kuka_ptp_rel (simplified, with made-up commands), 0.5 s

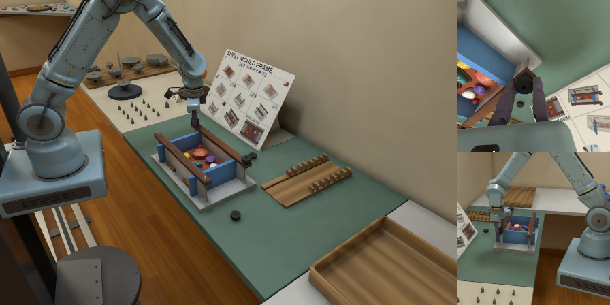R joints 2 34 16 113 -26 41 29, 520 76 119, 0 0 -100, 28 96 0, 29. Torso joints 509. Base. Camera 265 -961 657, 29 78 -55, 94 -35 0

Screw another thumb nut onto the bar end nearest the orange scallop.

PTP_REL {A1 -5.07, A2 -0.05, A3 -7.83, A4 -1.28, A5 7.91, A6 -0.02, A7 27.46}
GRIP(0.1)
